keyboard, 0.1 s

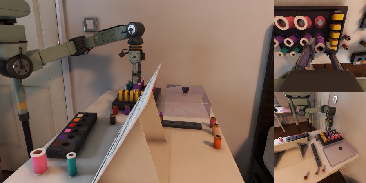R -8 240 1035, 0 100 0, -20 0 -98, 29. Base. Camera 377, 0 28 96, 100 1 0

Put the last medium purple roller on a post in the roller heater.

> f10 x10
